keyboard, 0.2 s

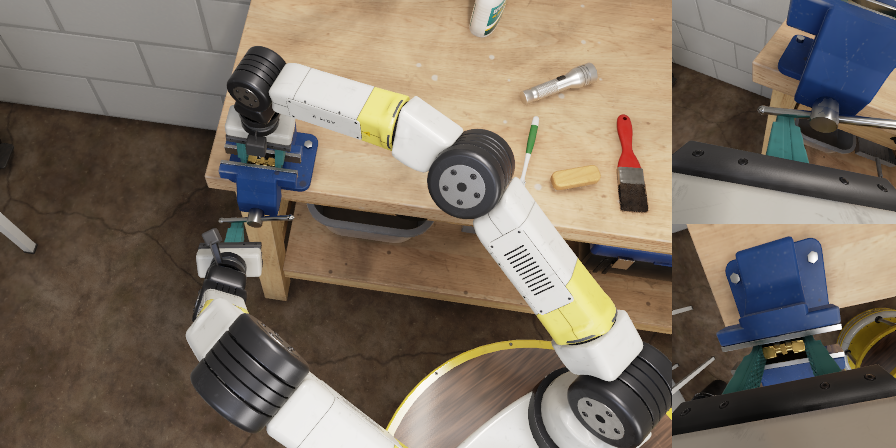R -135 1147 647, -7 100 1, 99 7 -15, 51. L -188 1250 561, -1 60 80, 100 0 2, 0. Camera 1261, 0 91 41, 100 0 0

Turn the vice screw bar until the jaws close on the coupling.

R> f1 z23 L> a1 s1
